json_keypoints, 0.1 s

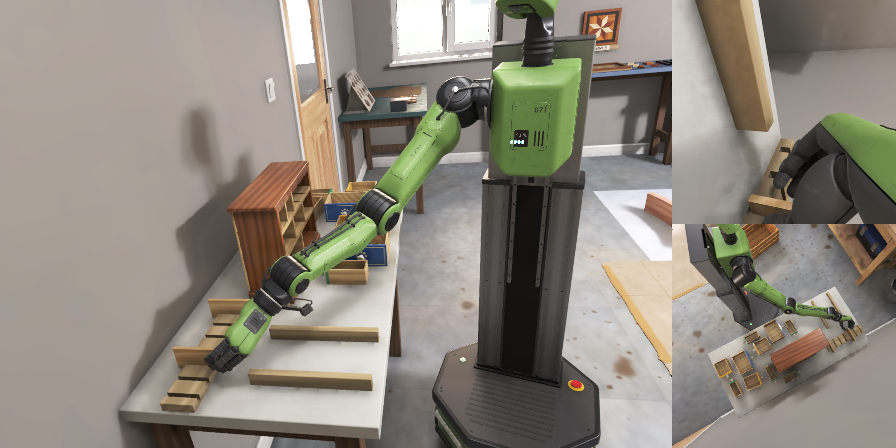R 695 -519 39, 21 -74 -64, 96 28 0, 25, tips 15 27 124, 21 67 126, 4 67 125, -12 67 122. Base. Camera 1217 79 663, -79 -44 -42, -44 89 -11
{"arm": {"points": [669.9, -430.5, 115.8, 673.9, -525.2, 38.9, 716.8, -512.7, 38.8], "thumb": [15.1, 26.8, 124.5], "index": [20.9, 66.6, 125.8], "middle": [3.9, 66.5, 125.3], "ring": [-12.3, 67.2, 121.7]}, "base": [0.0, 0.0, 0.000]}

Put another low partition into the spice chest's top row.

{"arm": {"points": [672.3, -439.6, 108.5, 676.4, -534.3, 31.7, 719.5, -521.7, 31.5], "thumb": [15.3, 26.8, 124.5], "index": [20.9, 66.7, 125.8], "middle": [3.9, 67.3, 125.3], "ring": [-12.2, 66.8, 121.6]}}
